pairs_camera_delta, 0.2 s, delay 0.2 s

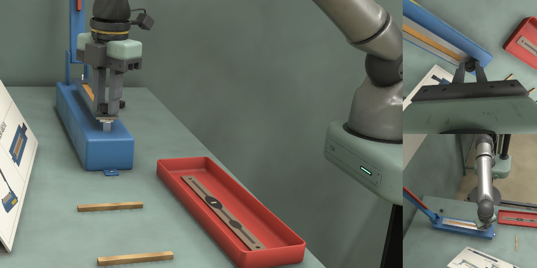R -169 -52 1133, -9 95 31, 83 24 -50, 23. Camera 422, 9 -95 -31

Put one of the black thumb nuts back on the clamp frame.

position x=-1 y=+2 z=+0 rotation rx=-4.8 ry=+48.5 rz=+15.8 grip=-22
